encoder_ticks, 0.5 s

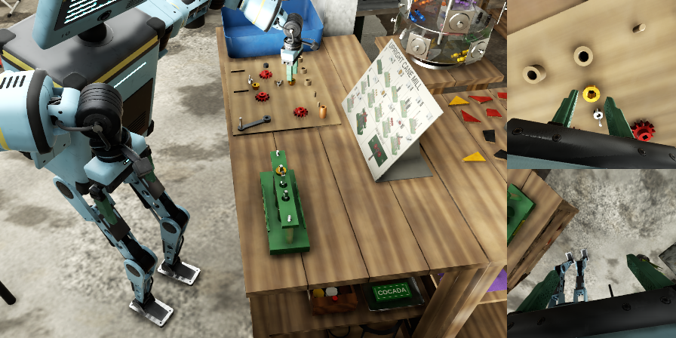R joints 0 136 33 110 132 -81 38, 407 -303 390, 0 0 -100, 0 -100 0, 110. L joints 79 93 -86 77 -82 64 -15, 313 699 57, 1 0 -100, 4 -100 0, 44. Torso joints 462. Base. Camera 901 -670 1012, -35 61 -71, 88 47 -4
2048,3592,2421,3299,3549,1129,2477,110,2943,3105,1067,2924,1116,2773,1872,44,462,0,0,2048

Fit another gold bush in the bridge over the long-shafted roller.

2048,3592,2421,3300,3549,1129,2477,110,2918,3084,1049,2904,1124,2731,1868,44,462,0,0,2048
